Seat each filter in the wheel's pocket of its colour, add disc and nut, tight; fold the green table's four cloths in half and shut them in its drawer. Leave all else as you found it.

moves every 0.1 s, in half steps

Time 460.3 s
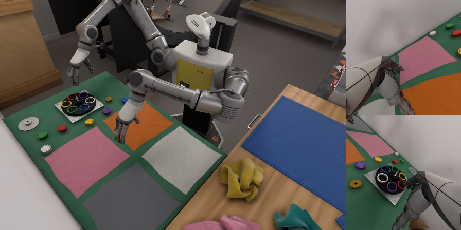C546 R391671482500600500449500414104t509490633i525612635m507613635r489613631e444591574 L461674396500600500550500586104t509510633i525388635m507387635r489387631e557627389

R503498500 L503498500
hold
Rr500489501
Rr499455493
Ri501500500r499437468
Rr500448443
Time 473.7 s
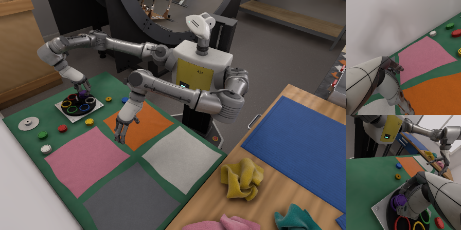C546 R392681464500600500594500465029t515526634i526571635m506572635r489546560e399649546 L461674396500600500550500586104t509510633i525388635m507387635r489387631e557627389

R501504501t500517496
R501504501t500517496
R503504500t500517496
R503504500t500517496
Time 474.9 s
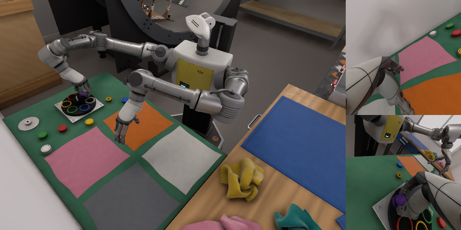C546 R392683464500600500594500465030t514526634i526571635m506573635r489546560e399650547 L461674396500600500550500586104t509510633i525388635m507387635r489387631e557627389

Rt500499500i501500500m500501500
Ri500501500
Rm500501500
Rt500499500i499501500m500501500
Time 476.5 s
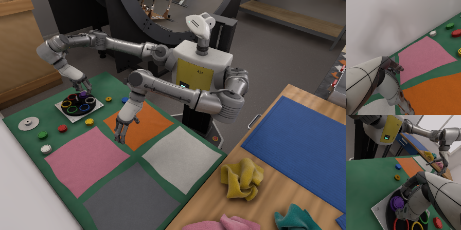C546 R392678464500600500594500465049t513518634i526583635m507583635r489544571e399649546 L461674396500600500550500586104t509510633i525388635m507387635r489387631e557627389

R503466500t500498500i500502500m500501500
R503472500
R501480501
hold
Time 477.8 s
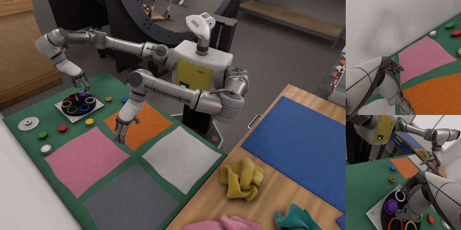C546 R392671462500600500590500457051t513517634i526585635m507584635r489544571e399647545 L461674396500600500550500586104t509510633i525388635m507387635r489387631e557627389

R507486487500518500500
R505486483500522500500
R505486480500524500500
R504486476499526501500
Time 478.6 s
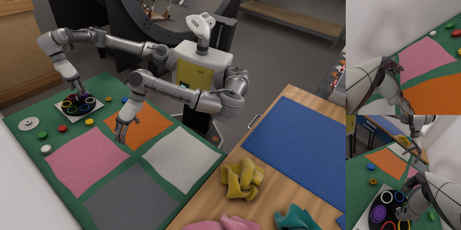C546 R392667451501600501567500426051t513517634i526585635m507584635r489544571e399644545 L461674396500600500550500586104t509510633i525388635m507387635r489387631e557627389

R496496460499538501500e498502490
R496498460499540501500e498506493
R495500462499540501500e498502490
R495498462499540501500
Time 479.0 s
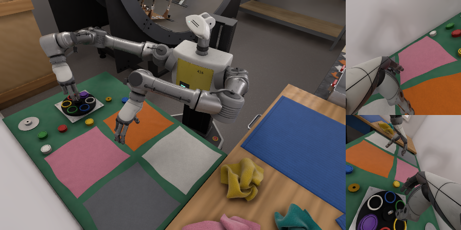C546 R391667443500600501544501410051t513517634i526585635m507584635r489544571e399644544 L461674396500600500550500586104t509510633i525388635m507387635r489387631e557627389

R495498459499540501500
R495498459499540501500
R495500459499538501500
R496500460499538501500
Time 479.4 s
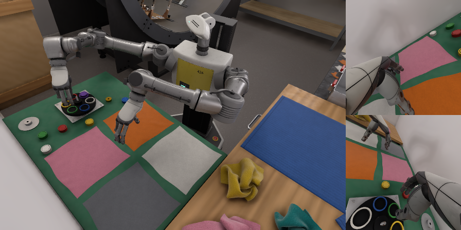C546 R389667435501600501521501402051t513517634i526585635m507584635r489544571e399644540 L461674396500600500550500586104t509510633i525388635m507387635r489387631e557627389

R496498460499540501500
R495498462499540501500
R495498459499540501500
R495500459499540501500
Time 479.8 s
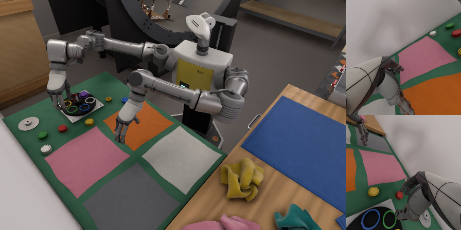C546 R388667427501600500492500400051t513517634i526585635m507584635r489544571e398645535 L461674396500600500550500586104t509510633i525388635m507387635r489387631e557627389

R495500459499540501500
R493498461500540503500
R495500462500540503500
R496500460500540503500
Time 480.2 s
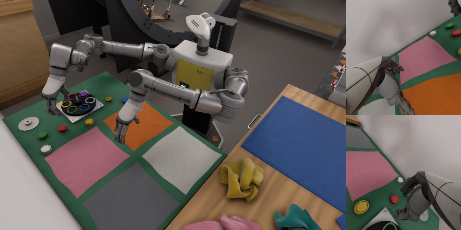C546 R386668418501600500461500408051t513517634i526585635m507584635r489544571e398646527 L461674396500600500550500586104t509510633i525388635m507387635r489387631e557627389

R495500459500540503500t500501500i500499500
R495498459499540501500e506500442
R495500459499540501500e508496442
R496500460501540501500e511500439
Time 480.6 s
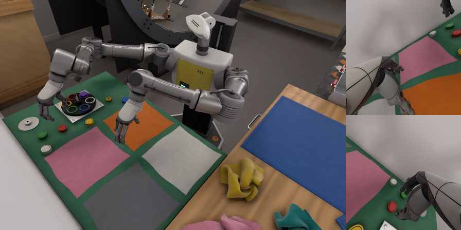C546 R384668409501600500437500423050t513518634i526584635m507584635r489544571e399645516 L461674396500600500550500586104t509510633i525388635m507387635r489387631e557627389

R495500462501540501500
R495498459500540503500
R495498459500538503500
R496500460501538501500
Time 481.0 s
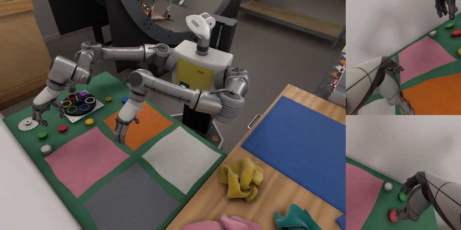C546 R383668402501600500420500440050t513518634i526584635m507584635r489544571e402645503 L461674396500600500550500586104t509510633i525388635m507387635r489387631e557627389

R495500462501540501500
R493500461500540503500
R495502459500540503500
R495506462500540503500
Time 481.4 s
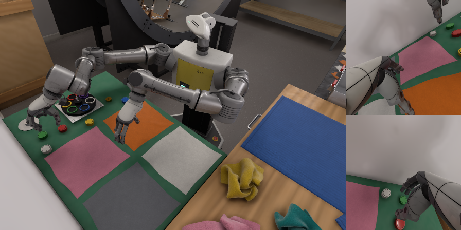C546 R381669392501600500405501469050t513518634i526584635m507584635r489544571e408645488 L461674396500600500550500586104t509510633i525388635m507387635r489387631e556627389

R493508463500540503500
R492512465500540500500
R491516466501538501500
R492520470500534503500
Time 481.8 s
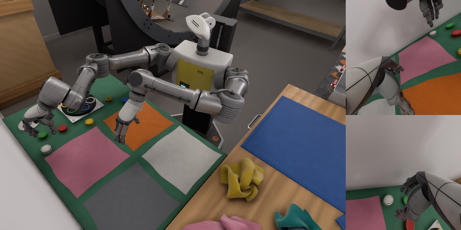C546 R379671386501600500400501493050t513518634i526584635m507584635r489544571e417645474 L461674396500600500550500586104t509510633i525388635m507387635r489387631e556627389

R492522476500526503500
R492524482500516503500
R494524486
R494524489
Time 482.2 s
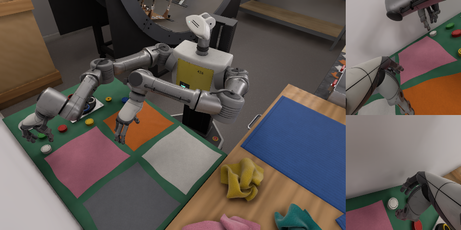C546 R376676381500600500400500506050t513518634i526584635m507584635r489544571e424647465 L461674396500600500550500586104t509510633i525388635m507387635r489387631e556627389

R496520493
R498520496
R501518499
R503516500e504506496
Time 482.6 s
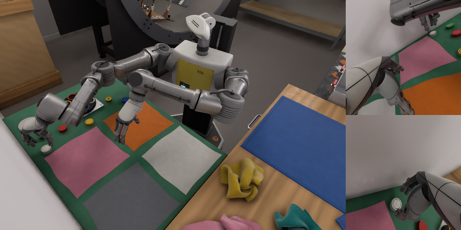C546 R375681380500600500400500506050t513518634i526584635m507584635r489544571e426649463 L461674396500600500550500586104t509510633i525388635m507387635r489387631e556627389

R503512500
R503508503
R503506503
R503504503
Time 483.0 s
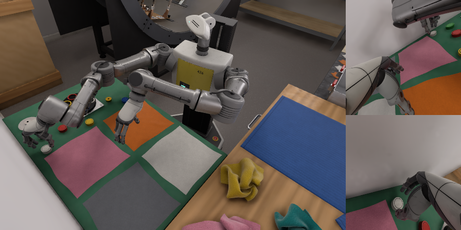C546 R375683379500600500400500506050t513518634i526584635m507584635r489544571e425650464 L461674396500600500550500586104t509510633i525388635m507387635r489387631e556627389

hold
R504500501
hold
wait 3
R504498504
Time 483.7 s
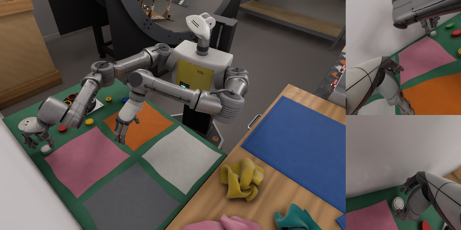C546 R375684379500600500400500506050t513518634i526584635m507584635r489544571e425650464 L461674396500600500550500586104t509510633i525388635m507387635r489387631e556627389

R503498506
R503498506
hold
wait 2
R503500503
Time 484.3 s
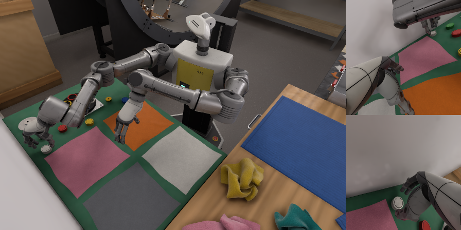C546 R375684380500600500400500506050t513518634i526584635m507584635r489544571e424650464 L461674396500600500550500586104t509510633i525388635m506387635r489387631e556627389

R503504503
R503510503
R504516501
R503520503
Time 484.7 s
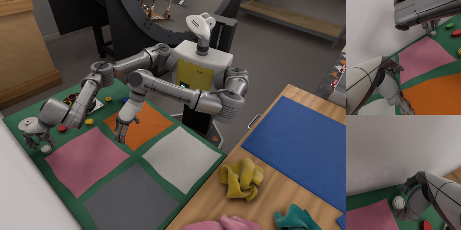C546 R375686380500600500400500506050t513518634i526584635m507584635r489544571e424652465 L461674396500600500550500586104t509510633i525388635m507387635r489387631e556627389

R504518504
R503512503
R503508503
hold
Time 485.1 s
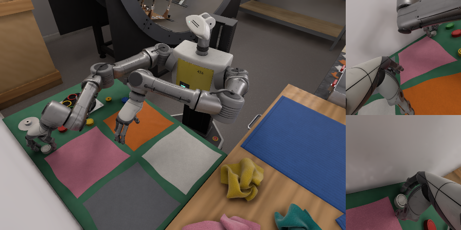C546 R375690380500600500400500506050t513518634i526584635m507584635r489544571e423654465 L461674396500600500550500586104t509510633i525388635m507387635r489387631e556627389

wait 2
Rt500502500i500498500m500499500
Rt501505500i500495500m500495500
Ri500495500
Rt501504500i500495500m500496500
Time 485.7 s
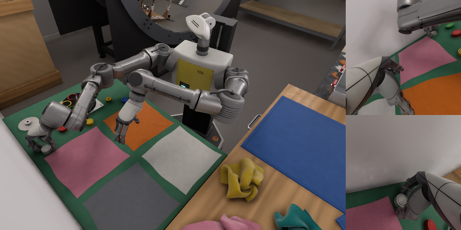C546 R375690380500600500400500506042t514522634i526579635m507580635r489544571e423654465 L461674396500600500550500586104t509510633i525388635m507387635r489387631e556627389

R504498501t501504500i500495500m500496500
Ri500495500m500496500
Rt501504500i500495500m500496500
Rt501504500i500494500m500496500
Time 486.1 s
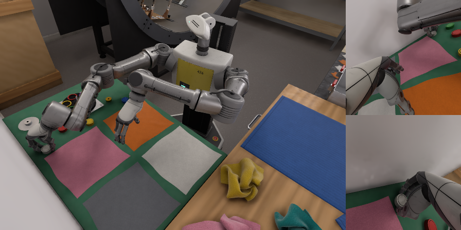C546 R376690380500600500400500506034t514525634i526574636m507576635r489544571e423654465 L461674396500600500550500586104t509510633i525388635m507387635r489387631e556627389

Rt500499500i500499500m500496500
Rt500502500i499498500m500499500
Rt501510498i499495499m500498499r500500498
Rt502517496i499492498m500495498r500500497
Rt502518495i499491497m500493497r500500497
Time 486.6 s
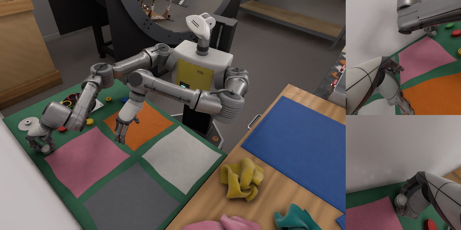C546 R376690380500600500400500506030t515527634i526572636m507574635r489544569e423654465 L461674396500600500550500586104t509510633i525388635m507387635r489387631e556627389

Rt501518496i499489497m500492498r500500497
Rt501517496r500500497
Rt501517496m500492498r500500497
Rt501518496r500500497
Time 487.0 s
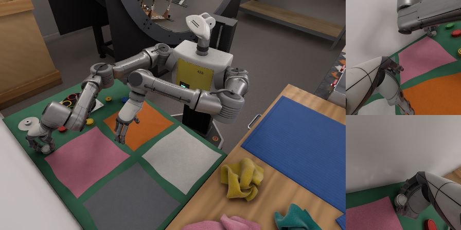C546 R376690380500600500400500506029t515527634i527572636m507574635r489544566e423654465 L461674396500600500550500586104t509510633i525388635m507387635r489387631e556627389

Rt501518495r500501497
R503492503t501518495r500501497
R503486503t501518495r500501497
R503476503t501518495r500501498
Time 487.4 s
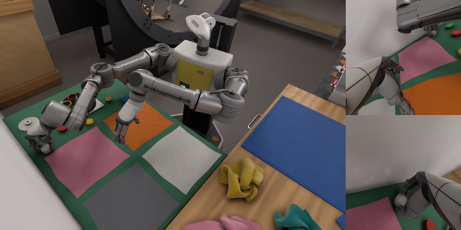C546 R375689380500600500400500506029t515527634i527572636m507574635r489545561e423653465 L461674396500600500550500586104t509510633i525388635m507387635r489387631e556627389

R503468503t501518495
R503458503t501518495r500501499
R504450504t501518495
R507440510500500500500t501517495
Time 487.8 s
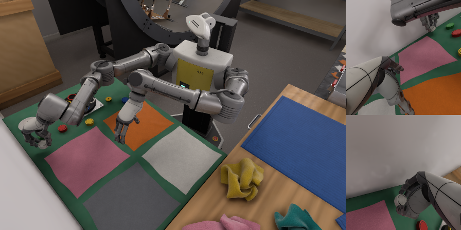C546 R376680380500600500400500506029t515527634i527572636m507574635r489546560e424649464 L461674396500600500550500586104t509510633i525388635m507387635r489387631e556627389

R510438521500498500500t502517496
R518450542500490500500t502518496e462480549
R523470563500478500500t502518496e433490585
R527488576501468499500t502518495e428504602
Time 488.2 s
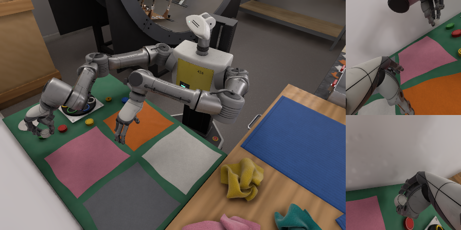C546 R378672387499600500400499498029t515527634i527572636m507574635r489546560e416645475 L461674396500600500550500586104t509510633i525388635m506387635r489387631e556627389

R530494578500464497500t502518495
R532498577501460496500t502518495
R530498578503458497500t502518496
R532498577501458499500t502518496
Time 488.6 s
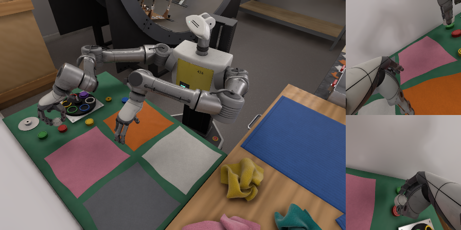C546 R384671403499600500404499471029t515527634i527572636m507574635r489546560e404647497 L461674396500600500550500586104t509510633i525388635m507387635r489387631e557627389

R532498577501460499500t502517496
R530498576503460497500t502518495
R530500576503460497500t502518495e483494599
R530500576500458497500t502518495e489488605
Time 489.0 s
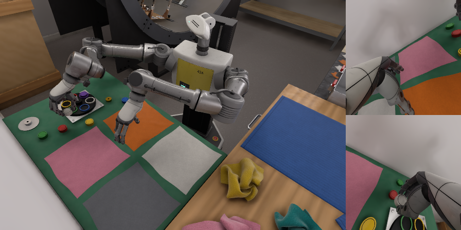C546 R391671421499600500418499442029t515527634i527572636m507574635r489546560e399647518 L461674396500600500550500586104t509510633i525388635m507387635r489387631e557627389

R532498577500458497500t502518495
R530498578503460497500t502518495
R529498577501460499500t502517496
R530498576500458497500t502517496
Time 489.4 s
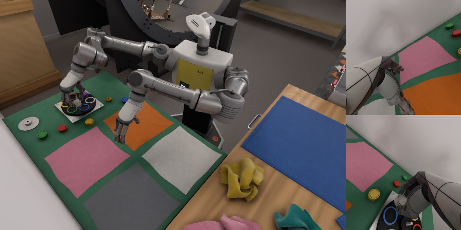C546 R396671436499600500438499421029t515527634i527572636m507574635r489546560e399643540 L461674396500600500550500586104t509510633i525388635m507387635r489387631e557627389

R530498576500458497500t502518496
R530500573501460499500
R527504567501464499500
R523516555500474497500
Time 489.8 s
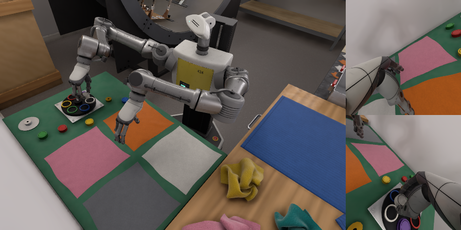C546 R401672449499600500459499409029t515527634i527572636m507574635r489546560e404637560 L461674396500600500550500586104t509510633i525388635m507387635r489387631e557627389

R515526539500486497500
R509532520
R504530507501498499500
R503522503
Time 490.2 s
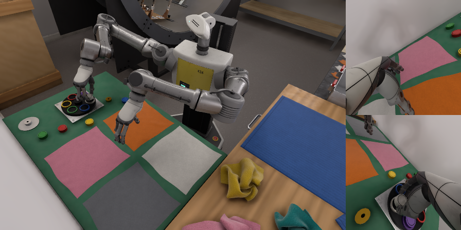C546 R403679454500600500465500406029t515527634i527572636m507574635r489546560e407634567 L461674396500600500550500586104t509510633i525388635m506387635r489387631e557627389

R503512503
R504504501
R503500500
hold
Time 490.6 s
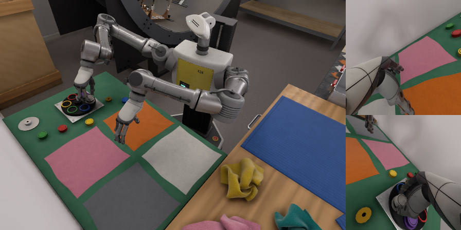C546 R403680454500600500465500406029t515527634i527572636m507574635r489546560e407635567 L461674396500600500550500586104t509510633i525388635m507387635r489387631e557627389

hold
R501498501
hold
hold
R501498499
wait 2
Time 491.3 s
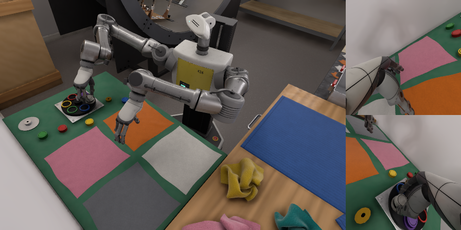C546 R403680454500600500465500406029t515527634i527572636m507574635r489546560e407635567 L461674396500600500550500586104t509510633i525388635m507387635r489387631e557627389

hold
R500500503
R499502504
R500504503
R501504501
